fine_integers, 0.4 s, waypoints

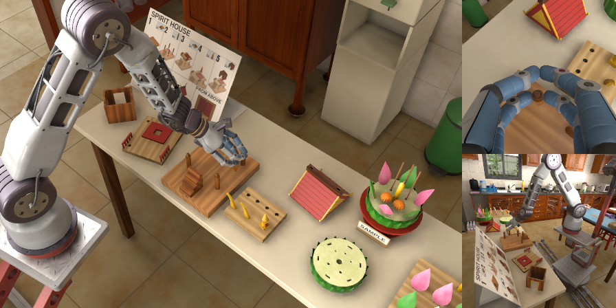R 739 -323 927, 31 -64 -71, -90 -44 0, 0, tips 18 -5 146, 18 8 146, -18 13 147, -18 -15 146. Base. Camera -48 -718 1997, 56 30 -77, 48 -88 1
73915,-32345,92661,21833,-13696,9064,0,1842,-514,14633,1842,769,14596,-1842,1277,14659,-1842,-1550,14628,0,0,0

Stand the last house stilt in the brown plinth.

79378,-23741,92686,23220,-12077,9713,0,1842,-243,14508,1842,377,14422,-1842,755,14467,-1842,-1041,14442,4,14,-1
